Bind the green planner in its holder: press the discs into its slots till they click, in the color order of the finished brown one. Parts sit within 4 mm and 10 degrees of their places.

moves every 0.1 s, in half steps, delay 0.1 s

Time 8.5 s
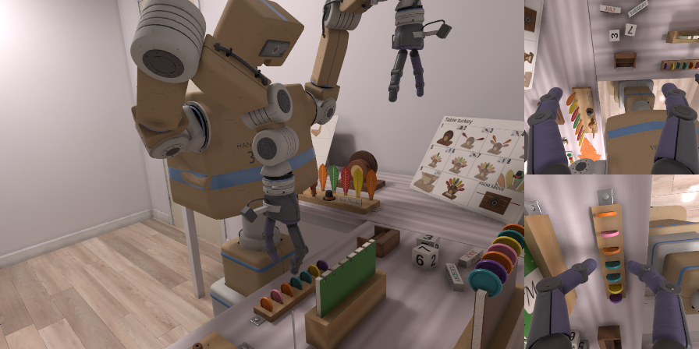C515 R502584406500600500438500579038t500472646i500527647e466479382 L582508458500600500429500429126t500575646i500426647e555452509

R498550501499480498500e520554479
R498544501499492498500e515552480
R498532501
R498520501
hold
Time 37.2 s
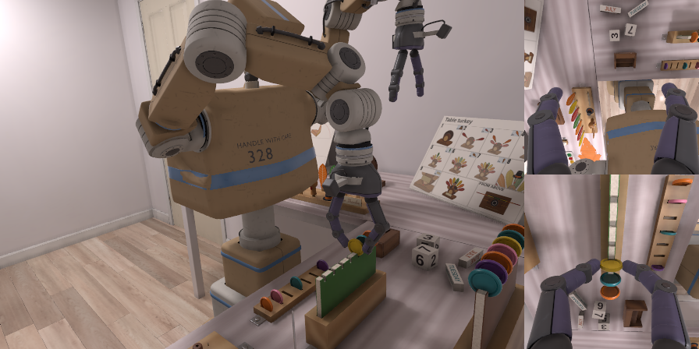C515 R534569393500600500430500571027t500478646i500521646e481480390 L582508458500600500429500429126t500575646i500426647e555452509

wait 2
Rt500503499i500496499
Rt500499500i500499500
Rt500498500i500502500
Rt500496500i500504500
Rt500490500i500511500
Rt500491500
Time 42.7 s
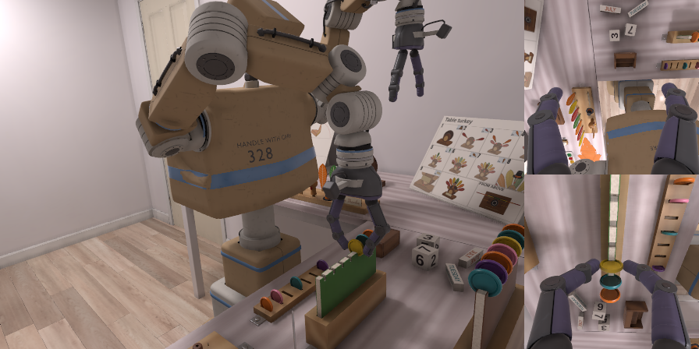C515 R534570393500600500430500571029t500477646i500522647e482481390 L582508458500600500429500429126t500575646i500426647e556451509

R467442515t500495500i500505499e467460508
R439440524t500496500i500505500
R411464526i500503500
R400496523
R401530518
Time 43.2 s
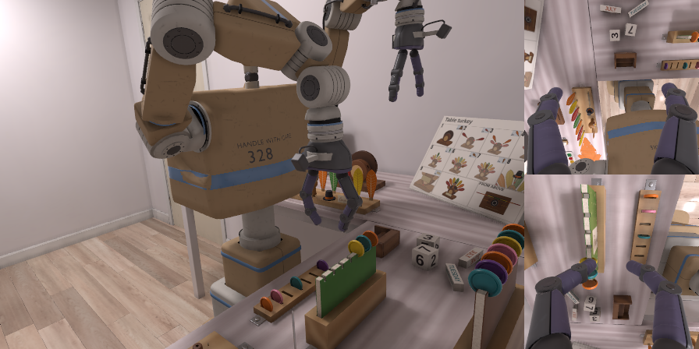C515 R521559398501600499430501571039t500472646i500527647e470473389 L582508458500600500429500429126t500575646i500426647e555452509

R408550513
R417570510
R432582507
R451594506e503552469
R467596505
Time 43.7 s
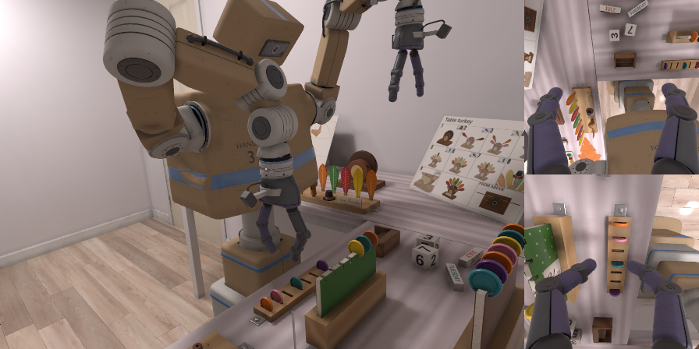C515 R500576400500600500430500571039t500472646i500527647e457480378 L582508458500600500429500429126t500575646i500426647e555452509

R481588503
R489574502
R497552502
R499530503
R499512503
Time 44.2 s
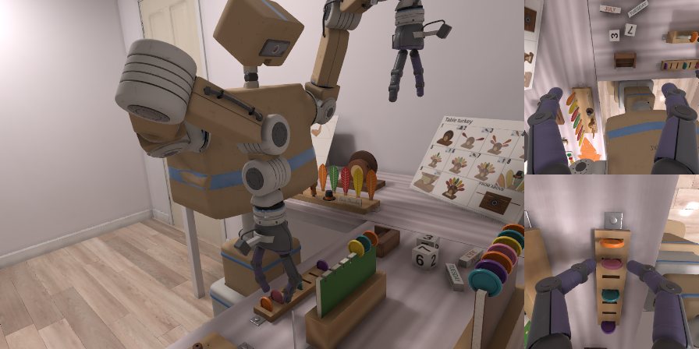C515 R497595400500600500430500571039t500472646i500527647e462494373 L582508458500600500429500429126t500575646i500426647e555452509

hold
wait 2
Rt500505500i500495500
R501498504
Rt500505500i500495500
Rt500505500i500495500
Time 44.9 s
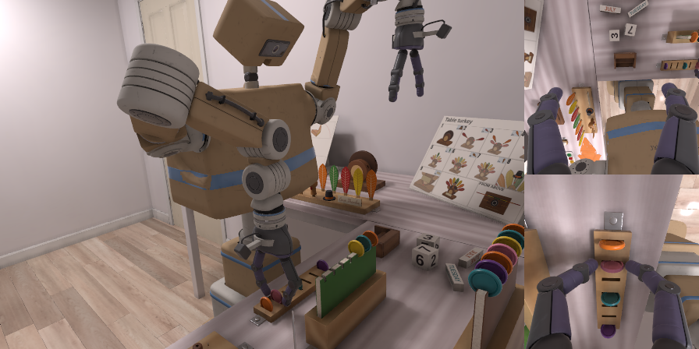C515 R497597400500600500430500571033t500475646i500525647e463495373 L582508458500600500429500429126t500575646i500426647e555452509

Rt500505500i500495500
Rt500501500i500497499
Rt500504498i500492497
R499494503i500491497
R499476503t500507498i500491497
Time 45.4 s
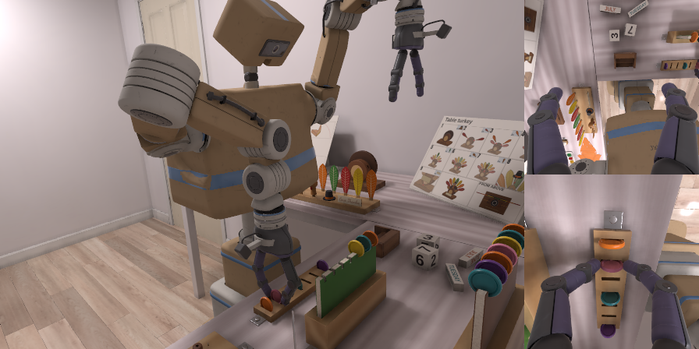C515 R497597400500600500430500571028t500477646i500522647e463495373 L582508458500600500429500429126t500575646i500426647e555452509

R499452503
R502422503e478442517
R508398504
R523390506
R539398505
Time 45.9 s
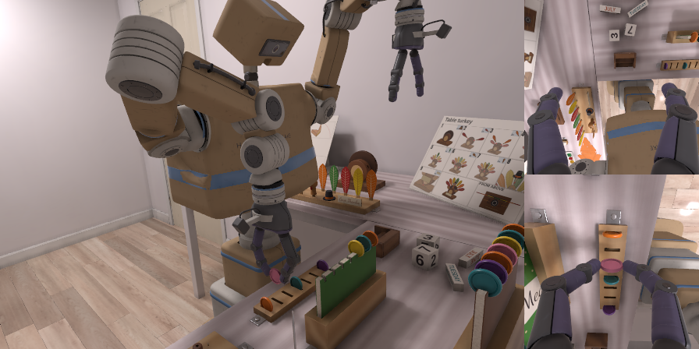C515 R497582401501600500430501571027t500478646i500521646e458484376 L582508458500600500429500429126t500575646i500426647e556452509

R564412498
R583432490
R594458475e564482539
R598476463
R585498455
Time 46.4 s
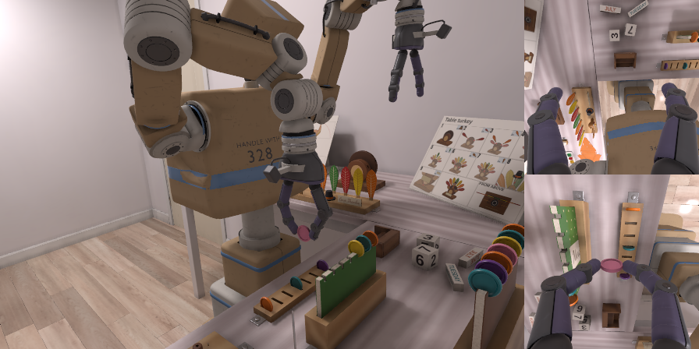C515 R514562398500600500430499571027t500478646i500521646e464474384 L582508458500600500429500429126t500575646i500426647e556452509

R566512458
R539520469
R518518483
R506512494
hold
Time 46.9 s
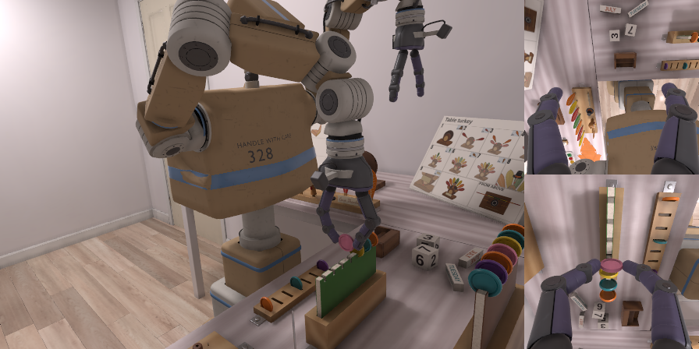C515 R529565389500600501430499571027t500478646i500521646e476478388 L582508458500600500429500429126t500575646i500426647e556452509

hold
hold
R497502499501500497500
R496508498504500495500
R497512499
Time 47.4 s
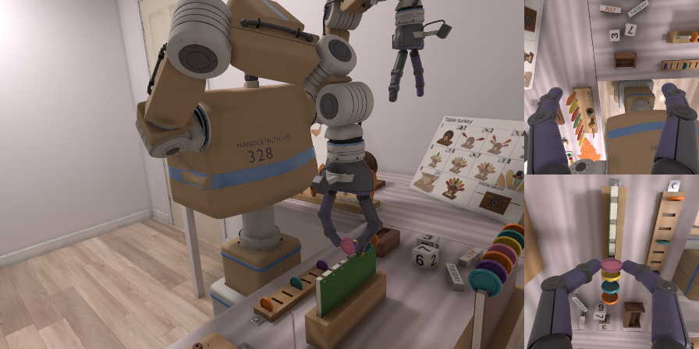C515 R530566389501600501430500571027t500478646i500521646e476478388 L582508458500600500429500429126t500575646i500426647e556452509

R498512501
R499510503
R499508503
hold
R497500502
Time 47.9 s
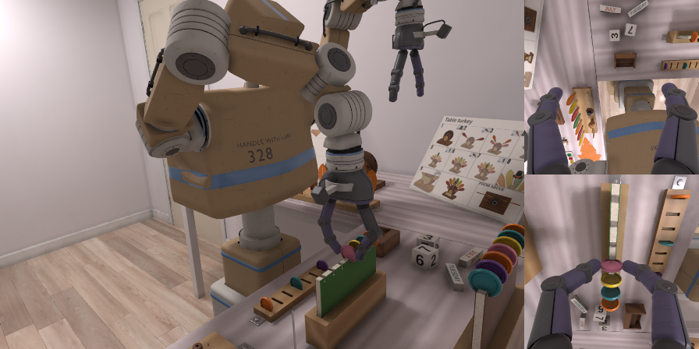C515 R530570389502600502430500571027t500478646i500521646e475480386 L582508458500600500429500429126t500575646i500426647e556452509

hold
hold
Rt500505499i500494499
Rt500502500i500498500
Rt500499500i500501500
Rt500497500i500503500
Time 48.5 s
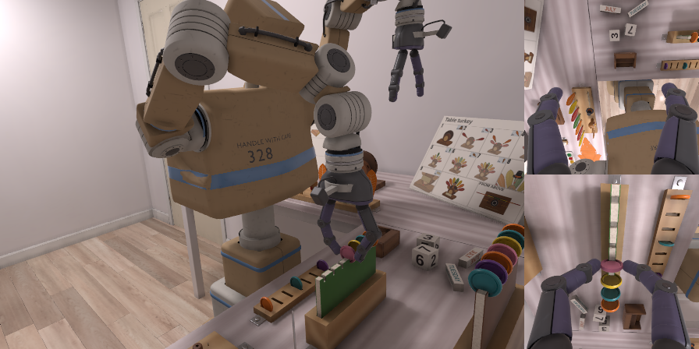C515 R529570389502600502430500571028t500478646i500522647e475481385 L582508458500600500429500429126t500575646i500426647e556452509

Rt500495500i500505500
Rt500489500i500511500
Rt500491500i500508500
Rt500494500
Rt500499500
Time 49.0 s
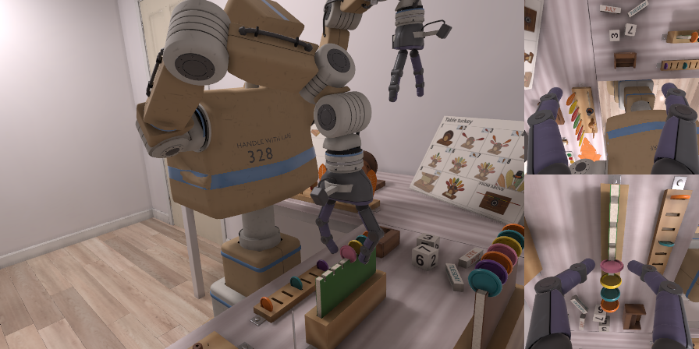C515 R529570389502600502430500571046t500468646i500531647e475481385 L582508458500600500429500429126t500575646i500426647e556452509

hold
hold
hold
R498520501
R498546501498498501500
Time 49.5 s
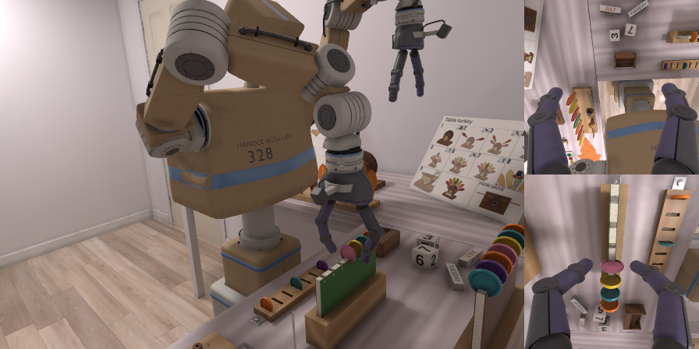C515 R529570389502600502430500571049t500467646i500532647e475481385 L582508458500600500429500429126t500575646i500426647e556452509

R497568499497500502500
R497576499495500503500
R498566501
R499550503
R497536502
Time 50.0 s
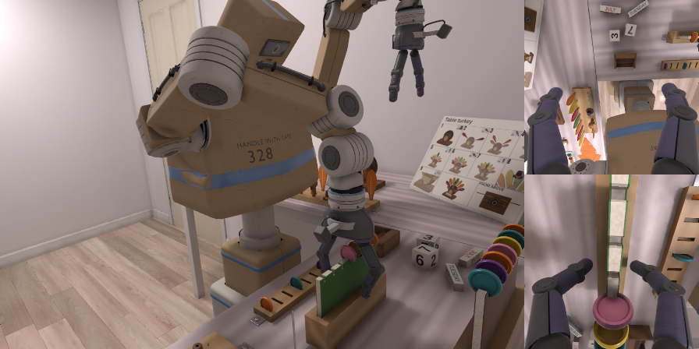C515 R529587388500600500429500571049t500467646i500532647e480490383 L582508458500600500429500429126t500575646i500426647e556452509

R496526501
R494520502
R494520502
hold
R496516501
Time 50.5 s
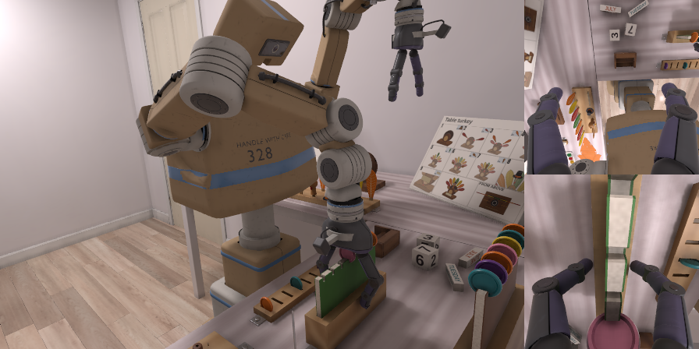C515 R529591388501600499429501571049t500467646i500532647e481494382 L582508459500600500429500429126t500575646i500426647e556452509

R498494501e504492507
R499466503
R501430504
R501404504500500500500
R499408506
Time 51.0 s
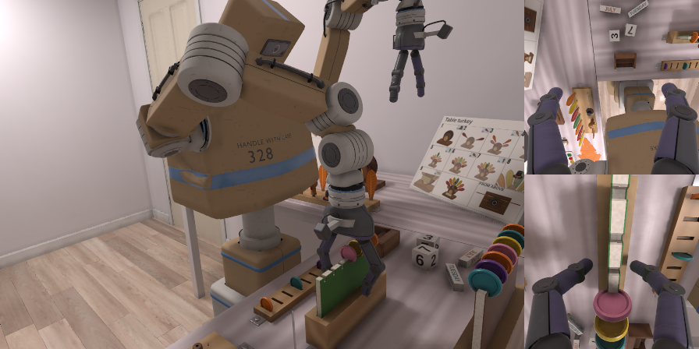C515 R530582388500600500429501571049t500467646i500532647e480489384 L582508458500600500429500429126t500575646i500426647e556452509

R499432506
R501464504
R501484502
hold
hold
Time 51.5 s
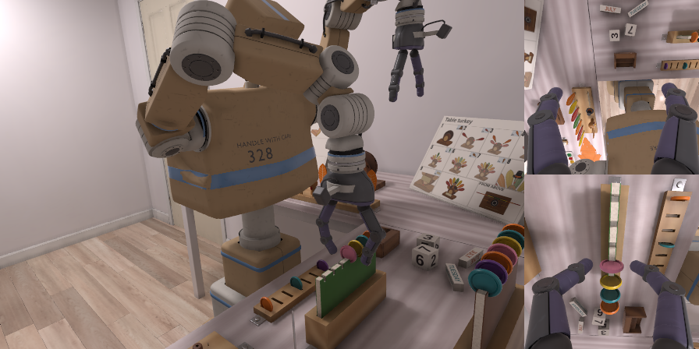C515 R530570389500600500429500571049t500467646i500532647e477481387 L582508458500600500429500429126t500575646i500426647e556452509

Rt500506500i500494500
hold
Rt500506500
Rt500506500i500494500
Rt500506500i500494500
Rt500506500i500494500
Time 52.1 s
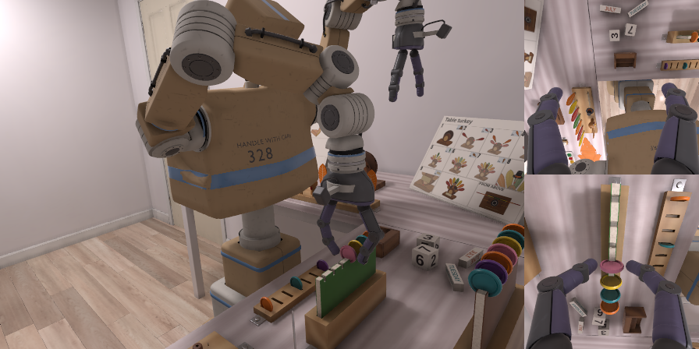C515 R530570389500600500429500571036t500474646i500526647e477481387 L582508458500600500429500429126t500575646i500426647e556452509

Rt500506500i500494500
Rt500503499i500496499
Rt500506498i500491497
Ri500490496
Rt500508498i500489497
R499494503
R499492503
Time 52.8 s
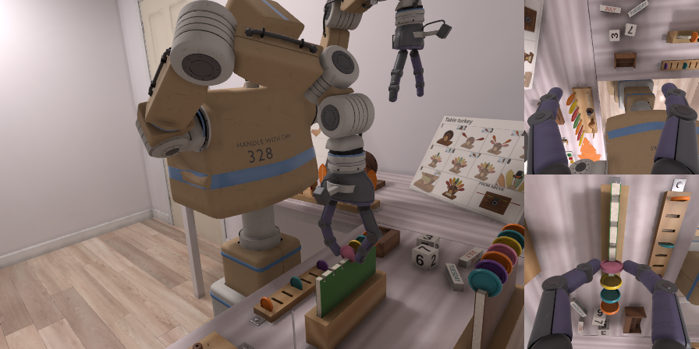C515 R530570389500600500429500571027t500479647i500522647e477481387 L582508458500600500429500429126t500575646i500426647e556452509

R498492501
hold
hold
R498496504
hold
hold
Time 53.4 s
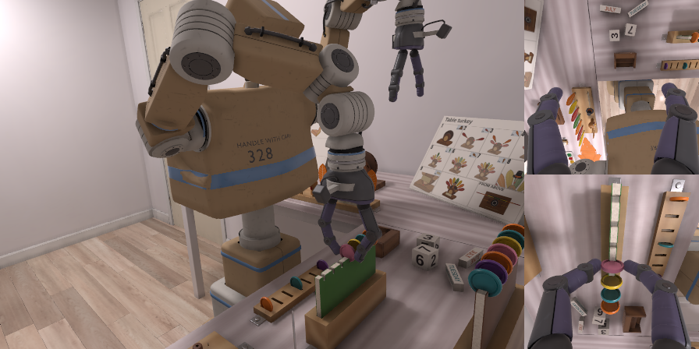C515 R530570389500600500429500571027t500479647i500523647e477480387 L582508458500600500429500429126t500575646i500426647e556452509

R498500501t500504499i500494499
R498498501t500501500i500499500
R498480504t500498500i500502500
R490458507t500496500i500504500
R467442515t500492499i500506499
R438442522t500494499i500504499e444460499
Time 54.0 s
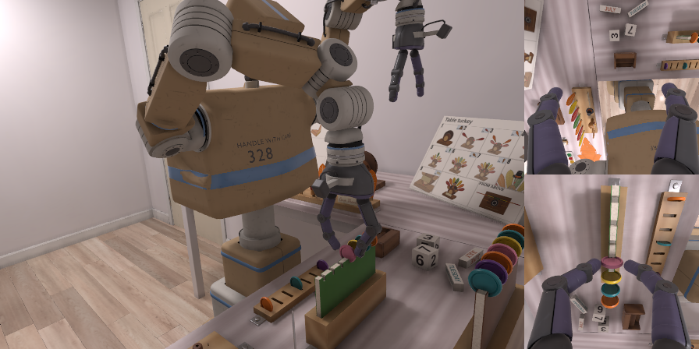C515 R529566389500600500429500571031t500477647i500525648e476478387 L582508458500600500429500429126t500575646i500426647e556451509

R414466526i500501499e428470486
R401498521
R400528516t500501500
R404550511
R419570508
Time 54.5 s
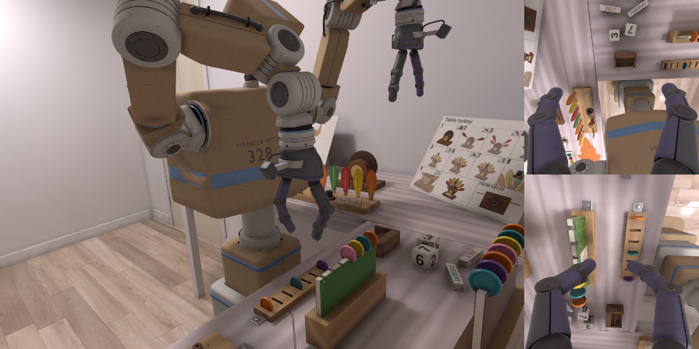C515 R508561394501600499429501571040t500471646i500528647e457474382 L582508458500600500429500429126t500575646i500426647e556452509

R434582506
R450592505
R466596503e511558473
R482588502e523554480
R491576501e524560482
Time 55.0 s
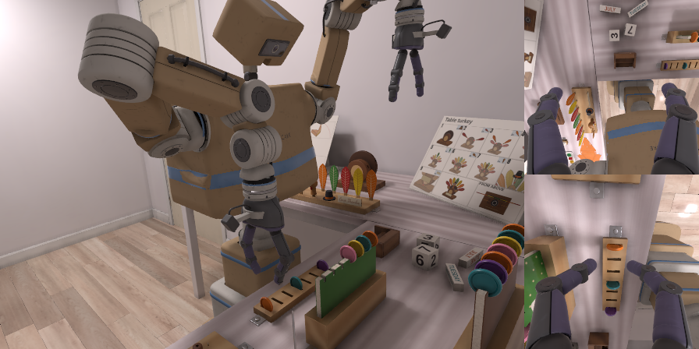C515 R493584395500600500429500571039t500472646i500528647e451487373 L582508458500600500429500429126t500575646i500426647e556452509

R497552502e516554484
R498530504e507538488
R499510503e501520494
R499502503
hold
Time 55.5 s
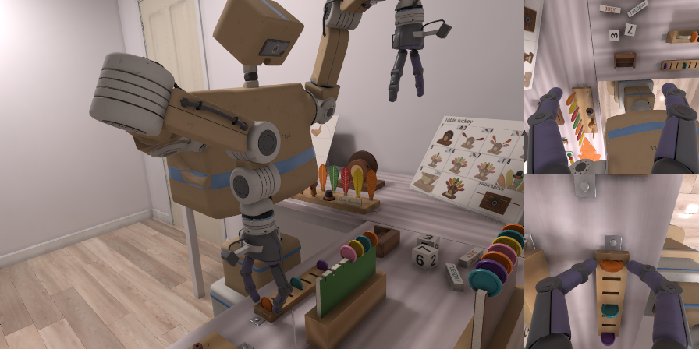C515 R492596395500600500429500571039t500472646i500528647e454497370 L582508458500600500429500429126t500575646i500426647e556452509

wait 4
R502496503
hold
hold
hold
Rt500505500i500495500
R498498504
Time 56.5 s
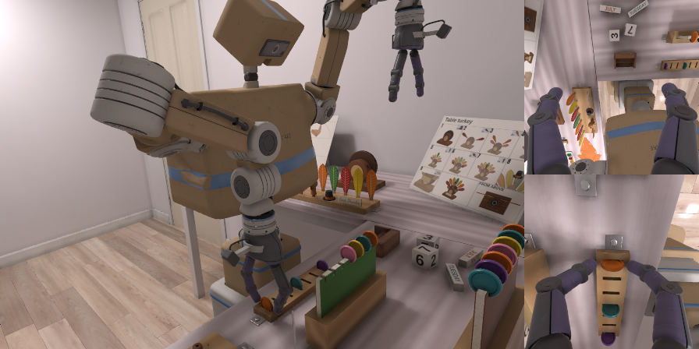C515 R492596395500600500429500571039t500472646i500528647e455498370 L582508458500600500429500429126t500575646i500426647e555452509

Rt500505500i500495500
Rt500505500i500495500
Rt500505500i500495500
Rt500502499i500497499
Rt500504498i500491497
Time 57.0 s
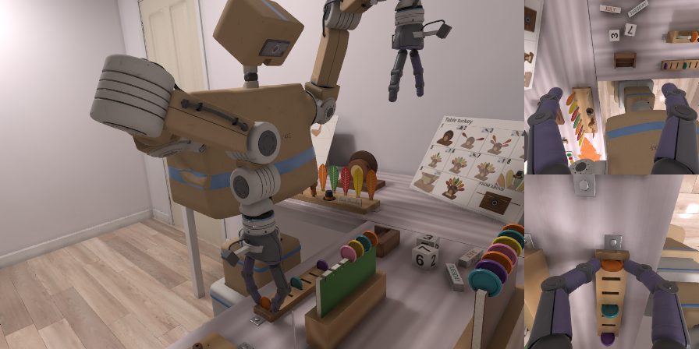C515 R492597395500600500429500571029t500478646i500523647e455498370 L582508458500600500429500429126t500575646i500426647e555452509

R499494503
R499476503t500506498i500491497
R501452502
R504422502i500492498
R509400506
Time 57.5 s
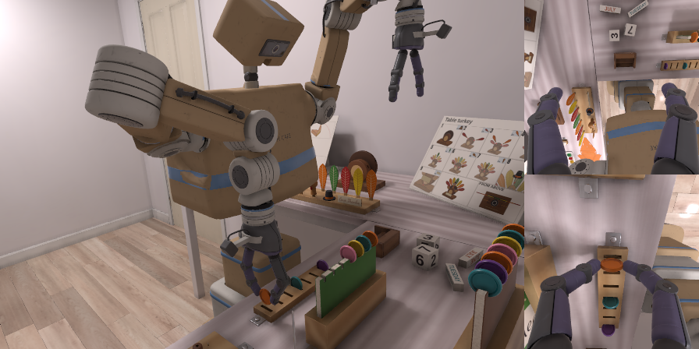C515 R492590395500600500429500571027t500478646i500522646e453495370 L582508458500600500429500429126t500575646i500426647e555452509

R522392507e488430529
R541394507e507432536
R566410502
R585432494
R596456479
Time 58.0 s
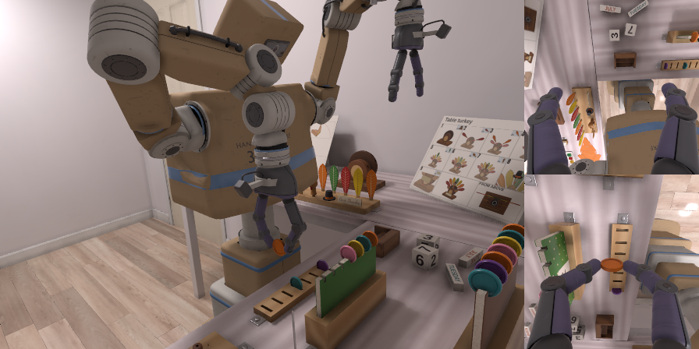C515 R502566395500600500429500571027t500478646i500522646e452479378 L582508458500600500429500429126t500575646i500426647e556452509

R598478466
R584498460
R565512461
R540520471
R519518482
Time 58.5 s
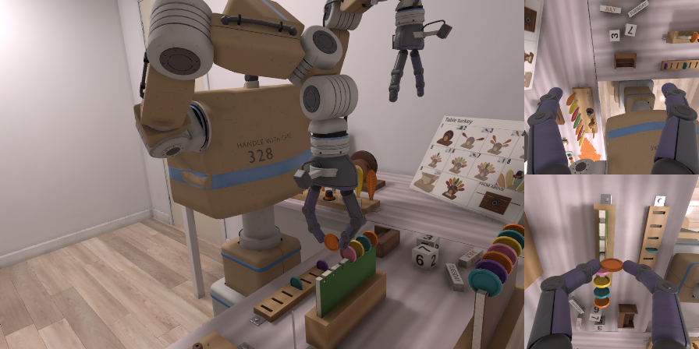C515 R524563386499600501429499571027t500478646i500522646e470478384 L582508458500600500429500429126t500575646i500426647e555452509

R504510492
hold
R498500501
hold
R499500503
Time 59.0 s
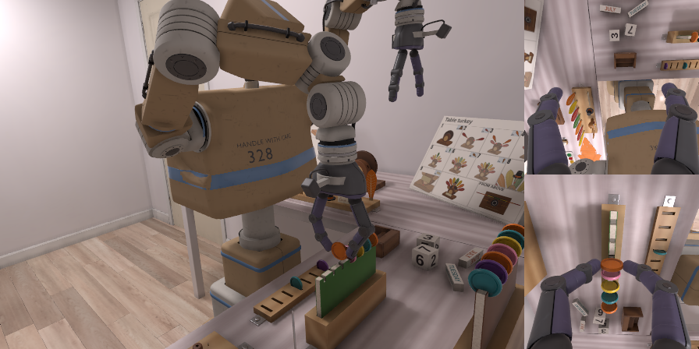C515 R525566384500600500429500571027t500478646i500522646e472480384 L582508458500600500429500429126t500575646i500426647e555452509

R499504503
R499508503
R498512501
R498512501
R498510501
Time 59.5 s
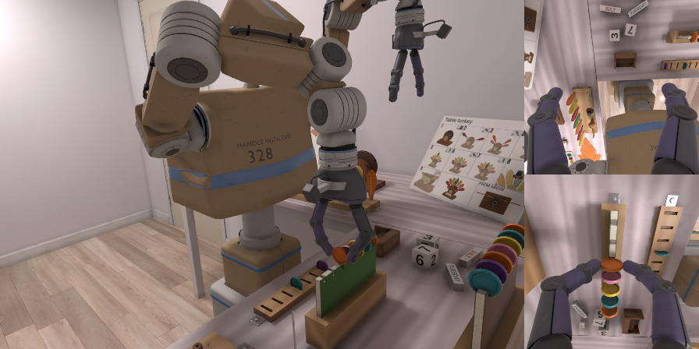C515 R525568384500600500429500571027t500478646i500522646e473481383 L582508458500600500429500429126t500575646i500426647e555452509

R499506503
R498502504
hold
R498498501
hold
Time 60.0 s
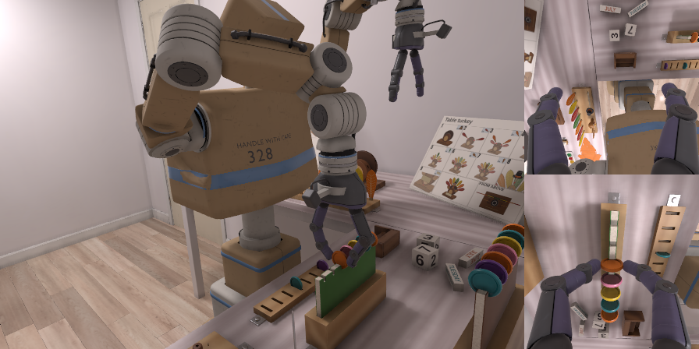C515 R525570384500600500429500571027t500478646i500522646e473483383 L582508458500600500429500429126t500575646i500426647e555452509

hold
Rt500503499i500495499
Rt500501500i500499500
Rt500498500i500502500
Rt500496500i500504500
Rt500490500i500509500
Rt500490500i500510500
Rt500493500i500507500
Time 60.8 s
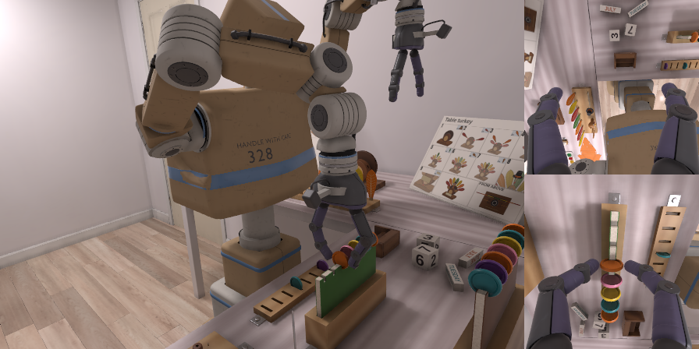C515 R525570384500600500429500571036t500474646i500526647e473483383 L582508458500600500429500429126t500575646i500426647e555452509

Ri500503500
hold
hold
hold
hold
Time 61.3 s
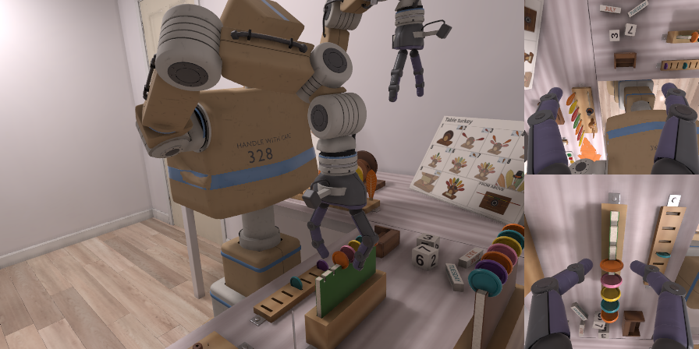C515 R525570384500600500429500571049t500467646i500533647e473483383 L582508458500600500429500429126t500575646i500426647e555452509

hold
hold
R498498504
hold
R497498502
hold
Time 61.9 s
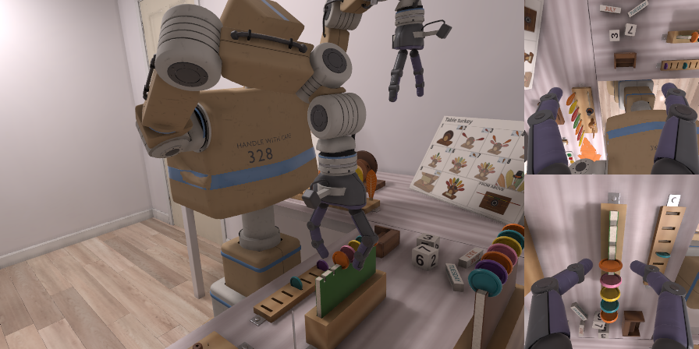C515 R525570384500600500429500571049t500467646i500533647e473483383 L582508458500600500429500429126t500575646i500426647e555452509

hold
R498520501e509510499
R498546501e512524492
R496570501e516540487
R496576501
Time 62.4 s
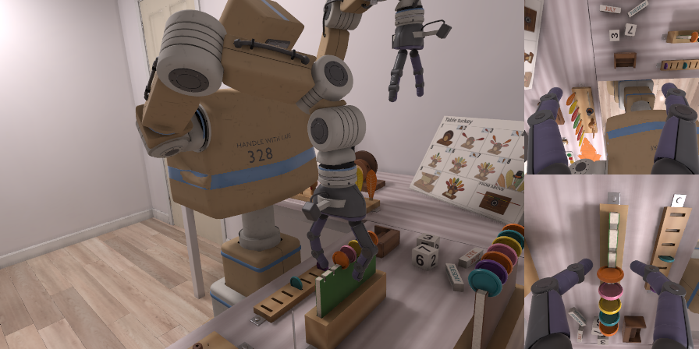C515 R525576384500600500429500571049t500467646i500533647e474485382 L582508458500600500429500429126t500575646i500426647e556452509

R496566501
R498550501
R497536502
R497526502
R497518502
